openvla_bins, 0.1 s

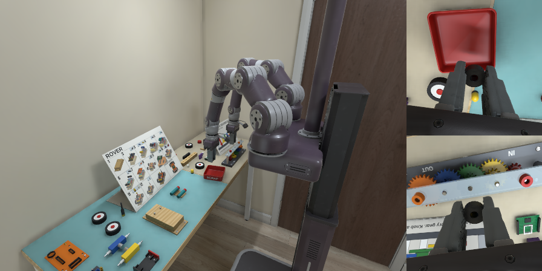R 197 41 1384, 1 92 38, -49 34 -80, 25. L 47 131 1166, 1 93 38, -50 33 -80, 25. Base. Camera 684, -1 -92 -38

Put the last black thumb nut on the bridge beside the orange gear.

128 128 128 128 128 128 1 135 126 134 128 128 128 1 128 128 128
